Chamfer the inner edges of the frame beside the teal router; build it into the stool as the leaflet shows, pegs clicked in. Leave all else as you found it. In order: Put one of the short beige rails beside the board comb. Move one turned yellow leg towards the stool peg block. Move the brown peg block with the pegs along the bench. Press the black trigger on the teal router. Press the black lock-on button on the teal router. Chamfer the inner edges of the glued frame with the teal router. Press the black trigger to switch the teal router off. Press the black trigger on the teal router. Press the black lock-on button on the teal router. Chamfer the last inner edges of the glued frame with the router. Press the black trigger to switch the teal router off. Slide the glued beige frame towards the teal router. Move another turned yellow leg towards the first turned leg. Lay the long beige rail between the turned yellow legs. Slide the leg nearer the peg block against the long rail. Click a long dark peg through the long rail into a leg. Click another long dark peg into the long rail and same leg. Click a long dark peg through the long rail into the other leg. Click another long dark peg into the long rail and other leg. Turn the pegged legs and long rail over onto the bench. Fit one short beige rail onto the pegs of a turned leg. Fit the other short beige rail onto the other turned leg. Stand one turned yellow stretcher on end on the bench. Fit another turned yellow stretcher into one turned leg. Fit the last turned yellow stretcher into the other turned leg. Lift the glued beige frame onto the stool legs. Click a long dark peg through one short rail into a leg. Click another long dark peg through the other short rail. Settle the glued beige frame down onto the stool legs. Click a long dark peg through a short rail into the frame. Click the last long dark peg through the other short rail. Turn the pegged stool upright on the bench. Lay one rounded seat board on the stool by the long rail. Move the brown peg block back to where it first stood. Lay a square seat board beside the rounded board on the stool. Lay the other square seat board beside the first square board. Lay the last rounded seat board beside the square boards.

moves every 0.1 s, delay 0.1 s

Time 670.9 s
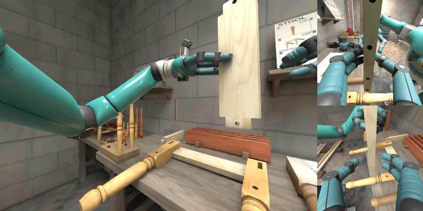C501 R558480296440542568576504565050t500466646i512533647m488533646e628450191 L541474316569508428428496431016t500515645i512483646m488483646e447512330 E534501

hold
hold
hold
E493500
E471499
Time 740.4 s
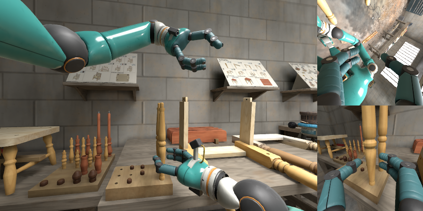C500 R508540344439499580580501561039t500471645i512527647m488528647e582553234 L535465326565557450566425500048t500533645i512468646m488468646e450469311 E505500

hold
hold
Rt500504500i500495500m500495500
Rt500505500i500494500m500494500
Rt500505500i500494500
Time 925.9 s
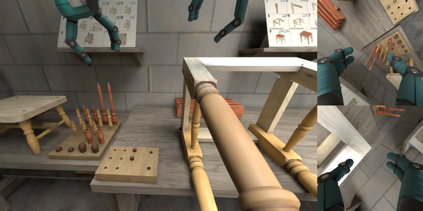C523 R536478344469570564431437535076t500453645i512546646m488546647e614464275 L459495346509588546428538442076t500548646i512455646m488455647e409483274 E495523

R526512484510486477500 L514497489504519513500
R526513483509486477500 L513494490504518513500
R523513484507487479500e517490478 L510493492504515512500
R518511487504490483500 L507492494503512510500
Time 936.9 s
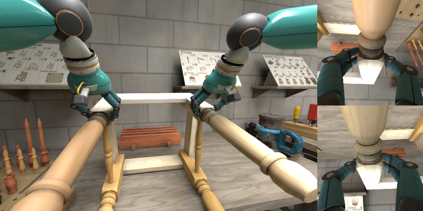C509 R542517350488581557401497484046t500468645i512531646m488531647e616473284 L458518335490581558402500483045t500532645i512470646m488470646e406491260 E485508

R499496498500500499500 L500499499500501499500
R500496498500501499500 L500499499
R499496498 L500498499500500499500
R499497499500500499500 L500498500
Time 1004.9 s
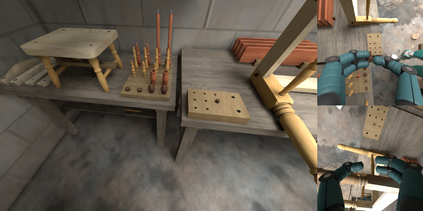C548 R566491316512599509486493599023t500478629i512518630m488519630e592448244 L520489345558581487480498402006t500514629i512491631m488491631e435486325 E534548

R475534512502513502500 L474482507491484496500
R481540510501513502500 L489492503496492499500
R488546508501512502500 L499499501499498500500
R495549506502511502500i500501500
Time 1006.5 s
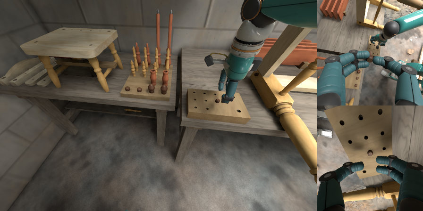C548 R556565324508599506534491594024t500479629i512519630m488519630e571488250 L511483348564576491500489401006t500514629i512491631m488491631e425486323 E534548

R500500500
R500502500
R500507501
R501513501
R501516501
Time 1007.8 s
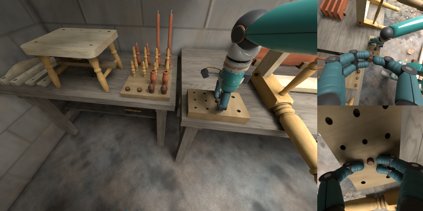C548 R556576324508599506534491594023t500479628i512520630m488519630e564493251 L511483348564576491500489401006t500514629i512491631m488491631e425486323 E534548

Rt500500503
hold
Rt500499504i500500501
R500504501t500503502i500496500m500495500
R498503502i500495500
R497503502i500495500
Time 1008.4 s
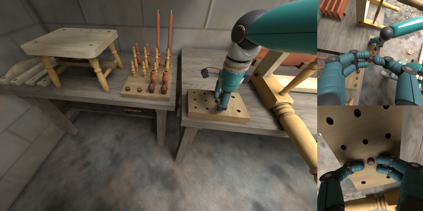C548 R556576324508600506534492594022t500480628i512519631m488519630e564493251 L511483348564576491500489401006t500514629i512491631m488491631e425486323 E534548

R497501501t500502501i500495500m500495500
R497501501i500496500m500495500
Rt500502501i500495500m500495500
Rt500503501i500496500m500495500
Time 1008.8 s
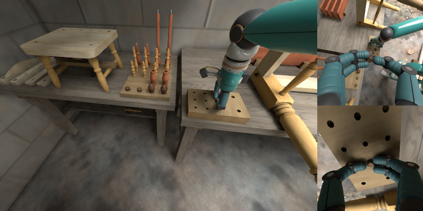C548 R555576324508599506534491594011t500484628i512513630m488513630e563493251 L511483348564576491500489401006t500514629i512491631m488491631e425486323 E534548

R499501500t500503501i500496500m500495500
Rt500499501i500495500m500495500
Rt500499500i500499499m500499499
Rt500501499i500499499
hold
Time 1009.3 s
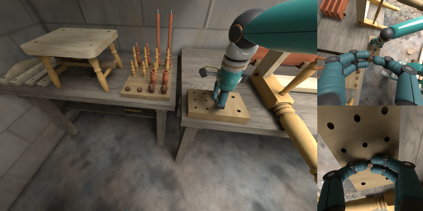C548 R555575325508599507534491594006t500485629i512509630m488508631e563493251 L511483348564576491500489401006t500514629i512491631m488491631e425486323 E534548

Rt500503499i500498499m500498499
Rt500503500
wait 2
R500496500
R500491500
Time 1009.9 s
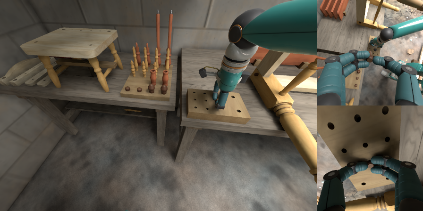C548 R555575324508599507534491594005t500487629i512510630m488508630e563493251 L511483348564576491500489401006t500514629i512491631m488491631e425486323 E534548

R501485500e511490500
R501482499
R500481499
R500480500500500501500
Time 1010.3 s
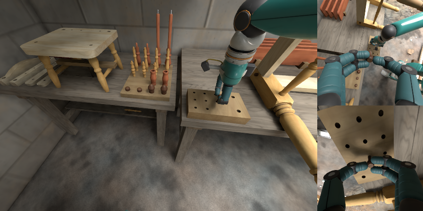C548 R555569324508599507534491594005t500487629i512510630m488508630e568490251 L511483348564576491500489401006t500514629i512491631m488491631e425486323 E534548

R500470499501501503500i500497499
R499459498502501504500
R499452496502501506500
R499448496502501507500e525477494
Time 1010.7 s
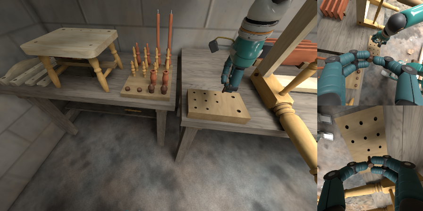C548 R554553324504600509535490593005t500487629i512509631m488508630e576484250 L511483348564576491500489401006t500514629i512491631m488491631e425486323 E534548

R499446496502501507500e523475494
R499446496502501507500
R499448496502501507500
R500448497502501507500
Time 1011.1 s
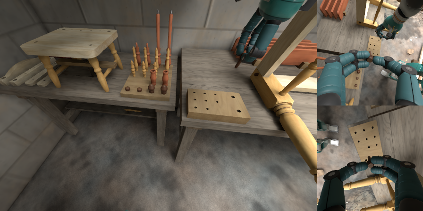C548 R554529322493599513537490592005t500487629i512509631m488508630e587474246 L511483348564576491500489401006t500514629i512491631m488491631e425486323 E534548

R503451496502501507500
R506453494503501508500
R511455492503501509500
R516455490504502511500e520485483
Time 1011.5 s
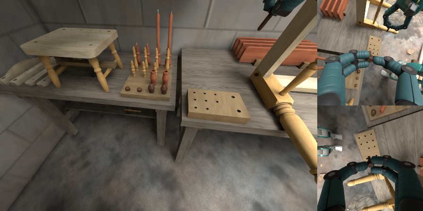C548 R556507320482597518540490591005t500487629i512509631m488508630e593467243 L511483348564576491500489401006t500514629i512491631m488491631e425486323 E534548

R522456487505502513500e524488477
R528459484505502515500
R535465482505502516500
R540468480506502516500i500497498m500499500
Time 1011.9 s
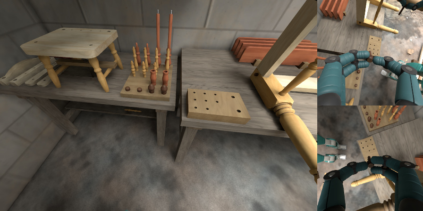C548 R566487314464589527544491589005t500487629i512509631m488508630e603462233 L511483348564576491500489401006t500514629i512491631m488491631e425486323 E534548

R543474478506502515500
R545480477506502515500
R545485477505502515500
R543490478505501514500m500499500
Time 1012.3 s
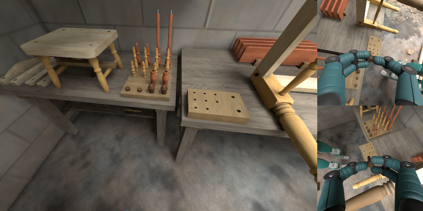C548 R586476304446576537549493587005t500487629i512509631m488508631e613464218 L511483348564576491500489401006t500514629i512491631m488491631e425486323 E534548

R543494478505501513500
R544498478505502512500
R547500476505502513500
R548501475504501513500
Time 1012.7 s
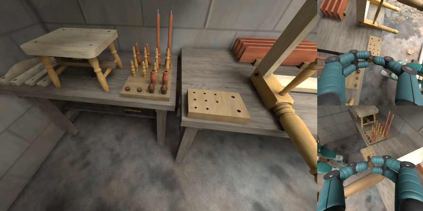C548 R605473294434561544553495585005t500487629i512509631m488508631e617468207 L511483348564576491500489401006t500514629i512491631m488491631e425486323 E534548

R549501475505501513500
R548501476505502512500
R539500480504502510500
R528499486502501507500
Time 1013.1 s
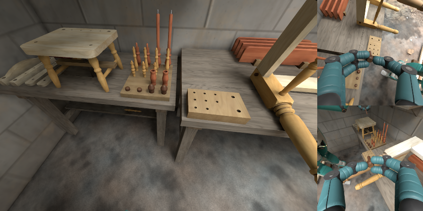C548 R627473283425543550555499583005t500487629i512509631m488508631e618468205 L511483348564576491500489401006t500514629i512491631m488491631e425486323 E534548

R515500493501500504500
hold
hold
hold
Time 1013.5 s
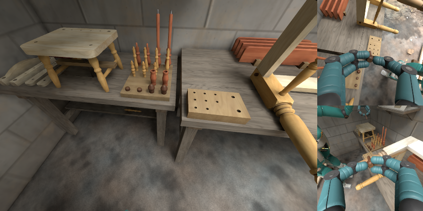C548 R632473280423538551556500583005t500487629i512509631m488508631e617464208 L511483348564576491500489401006t500514629i512491631m488491631e425486323 E534548

hold
R500500500 B500498501
B501496502
B501493503
B502490504
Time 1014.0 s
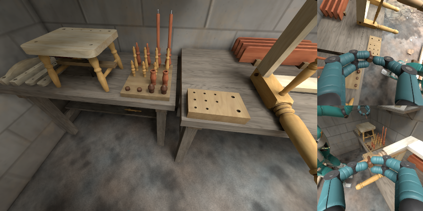C548 R632473280423539551556500583005t500487629i512509631m488508631e617464208 L511483348564576491500489401006t500514629i512491631m488491631e425486323 E534548

B502488506
B503485508
B504482509
B504480510
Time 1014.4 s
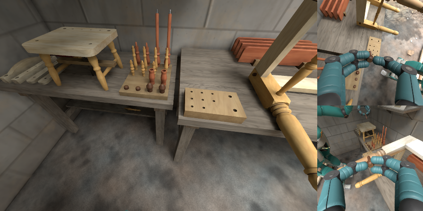C548 R632473280423539551556500583005t500487629i512509631m488508631e617464208 L511483348564576491500489401006t500514629i512491631m488491631e425486323 E534548

B504478511
B504476512
B505474513
B506471514
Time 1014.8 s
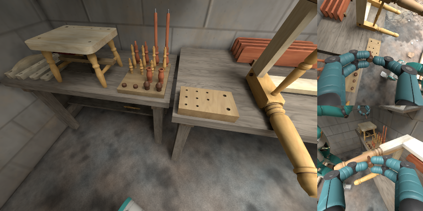C548 R632473280423539551556500583005t500487629i512509631m488508631e617464208 L511483348564576491500489401006t500514629i512491631m488491631e425486323 E534548

B506469515
B506468515
B507467516
B507466517
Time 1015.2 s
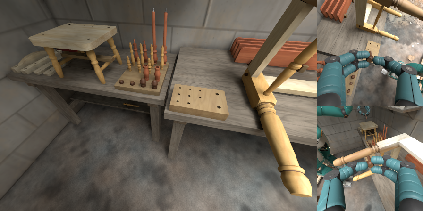C548 R632473280423539551556500583005t500487629i512509631m488508631e617464208 L511483348564576491500489401006t500514629i512491631m488491631e425486323 E534548

B507464518
B507463518
B508462519
B508461519
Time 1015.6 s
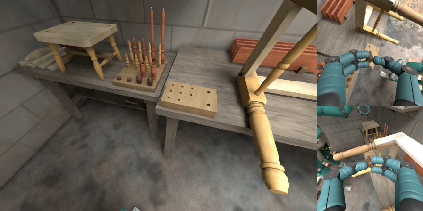C548 R632473280423539551556500583005t500487629i512509631m488508631e617464208 L511483348564576491500489401006t500514629i512491631m488491631e425486323 E534548

B508461519
B508462519
B507462519
B507461519
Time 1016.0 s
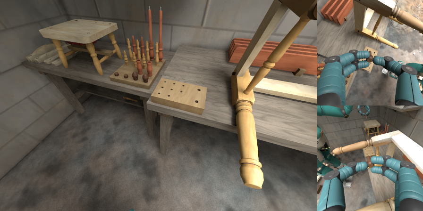C548 R632473280423539551556500583005t500487629i512509631m488508631e617464209 L511483348564576491500489401006t500514629i512491631m488491631e425486323 E534548

B508462519
B508463518
B507463518
B507464517
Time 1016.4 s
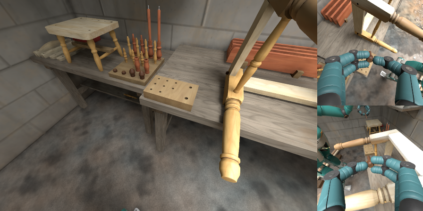C548 R632473280423539551556500583005t500487629i512509631m488508631e617464208 L511483348564576491500489401006t500514629i512491631m488491631e425486323 E534548

B507466517
B506467516
B506469516
B506471514
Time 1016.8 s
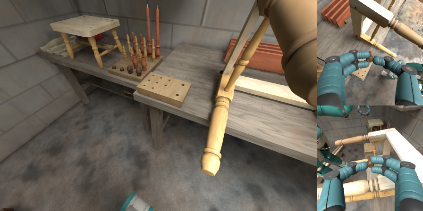C548 R632473280423539551556500583005t500487629i512509631m488508631e617464208 L511483348564576491500489401006t500514629i512491631m488491631e425486323 E534548

B506472513
B505474513
B504477512
B504479510
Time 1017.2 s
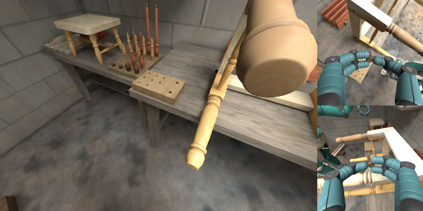C548 R632473280423539551556500583005t500487629i512509631m488508631e617464208 L511483348564576491500489401006t500514629i512491631m488491631e425486323 E534548

B504481509
B503484508
B502486507
B502489506
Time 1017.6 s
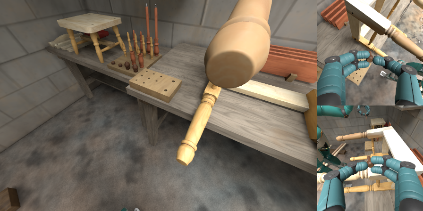C548 R632473280423539551556500583005t500487629i512509631m488508631e617464208 L511483348564576491500489401006t500514629i512491631m488491631e425486323 E534548

B502492504
B501494502
hold
B502498501
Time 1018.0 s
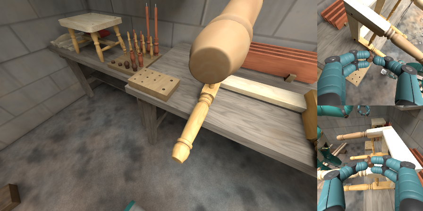C548 R632473280423539551556500583005t500487629i512509631m488508631e617464208 L511483348564576491500489401006t500514629i512491631m488491631e425486323 E534548

B506493503
B513486505
B519479507
B523473508
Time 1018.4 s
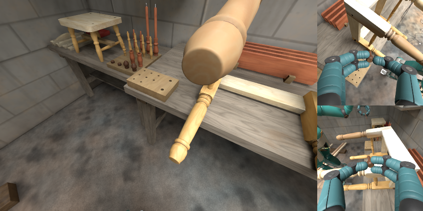C548 R632472280424539551556500583005t500487629i512509631m488508631e618464208 L511483348564576491500489401006t500514629i512491631m488491631e426486323 E534548

B526469509
B528468510
B529468510
B528469510
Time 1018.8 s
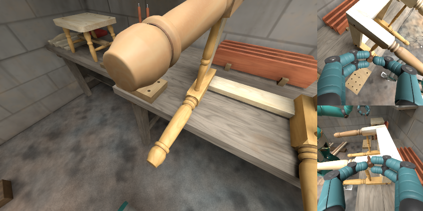C548 R632473280423539551556500583005t500487629i512509631m488508631e617464208 L511483348564576491500489401006t500514629i512491631m488491631e425486323 E534548

B525472509
B521476507
B516482505
B510489504
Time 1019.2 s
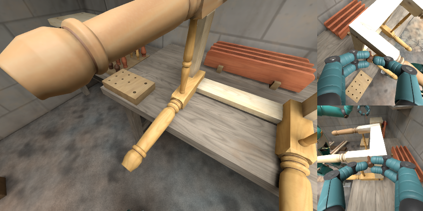C548 R632473280423538551556500583005t500487629i512509631m488508631e616464208 L511483348564577491500489401006t500514629i512491631m488491631e425486323 E534548

Lm500503498 B505495502
hold
hold
hold
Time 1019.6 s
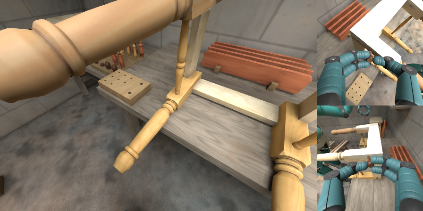C548 R632473280423539551556500583005t500487629i512509631m488508631e617464208 L511483348564577491500489401005t500514629i512491631m488492631e425486323 E534548

hold
hold
hold
hold
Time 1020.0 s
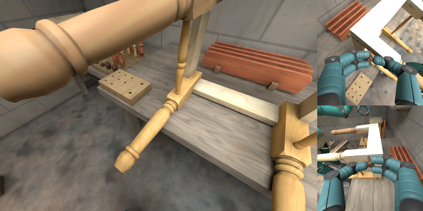C548 R632473280423539551556500583005t500487629i512509631m488508631e617464208 L511483348564576491500489401005t500514629i512491631m488492631e425486323 E534548

E499499
E485484
E457456
E424423
E395395
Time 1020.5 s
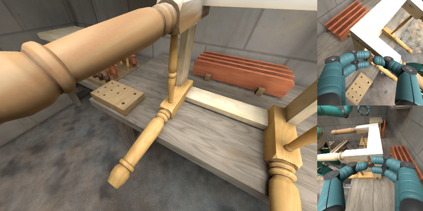C542 R626475292418539543547500588005t500487629i512509631m488508631e618466219 L499485347564576498510489401005t500514629i512491631m488492631e416488313 E528542

E382381
E385384
E405404
E437437
